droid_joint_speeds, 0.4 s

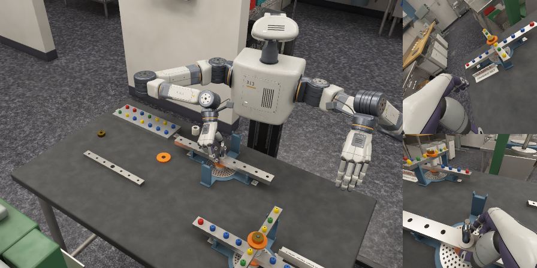R joints 90 45 -83 129 58 -73 109, 483 -39 58, 2 51 -86, 99 -15 -7, 23, tips 15 20 124, 15 70 125, 7 45 62, -10 43 55, -22 42 51. L joints 97 65 -59 95 78 -94 27, 557 383 213, 0 0 -100, -100 0 0, 96, tips 15 12 123, 21 -106 124, 4 -106 125, -13 -107 122, -28 -104 102. Torso joints 547. Base. Camera 1465 308 971, -73 -32 -61, -41 91 2

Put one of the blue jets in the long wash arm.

[0.16, 0.16, 0.16, 0.00, 0.33, -0.06, -0.21, 0.69, 0.000, -0.009, 0.000, 0.000, 0.014, 0.000, 0.000, -0.005, 0.025, 0.001, -0.011, 0.016, -0.001, -0.006, 0.010, 0.00, 0.00, 0.00, 0.00, 0.00, 0.00, 0.00, 0.00, 0.000, 0.000, 0.000, 0.000, 0.000, 0.000, 0.000, 0.000, 0.000, 0.000, 0.000, 0.000, 0.000, 0.000, 0.000, 0.000, 0.000, 0.000, 0.000]
